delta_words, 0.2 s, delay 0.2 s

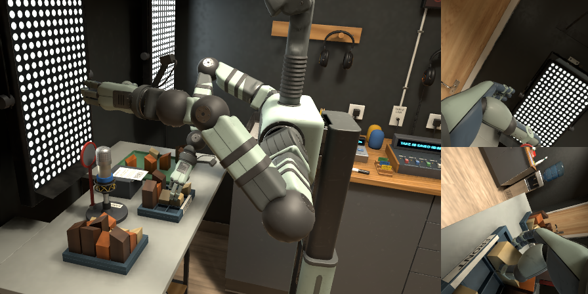R -111 645 1098, -27 96 7, -23 0 -97, 33, tips 13 16 104, 20 62 105, 5 62 105, -8 36 46. L -225 196 776, -36 9 93, 93 3 36, 81, tips 13 10 103, 18 -89 104, 3 -89 105, -11 -90 102. Base. Camera 710, 3 38 92, 100 -7 0

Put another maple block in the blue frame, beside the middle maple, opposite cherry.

R right 1 down 13 near 1 close 15t501514497i499493499m500493498r500500500 L right 1 tipaway 0
